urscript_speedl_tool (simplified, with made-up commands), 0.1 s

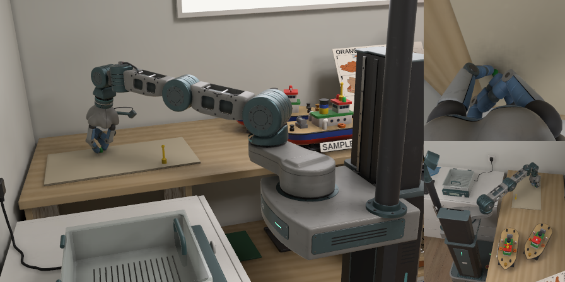R -407 529 1531, -21 97 15, -56 0 -83, 12, tips 0 -15 159, -23 0 97, 0 16 157, 14 0 130. Base. Camera 557, -1 32 95, 100 4 0

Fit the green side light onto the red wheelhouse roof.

speedl(in_tool([0.000, 0.000, 0.000, 0.00, 0.00, 0.00]), a=5)
rq_move(255)
set_thumb([0.000, 0.000, 0.000])
set_index([0.000, 0.000, 0.000])
set_middle([0.000, 0.000, 0.000])
set_ring([0.000, 0.000, 0.000])
set_base([0.000, 0.000, 0.00])
